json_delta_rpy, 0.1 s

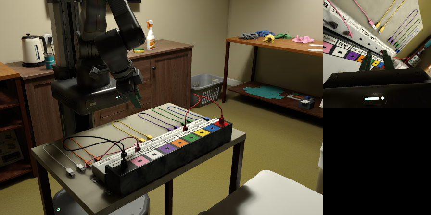R 503 -83 211, -12 47 -87, -71 58 41, 28. Base. Camera 1253 -632 566, -70 61 -38, 66 75 0

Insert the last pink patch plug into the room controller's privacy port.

{"arm": {"position": {"x": -7.7, "y": 3.4, "z": 0.0}, "rotation": {"roll": 2.8, "pitch": -5.1, "yaw": 2.9}}}
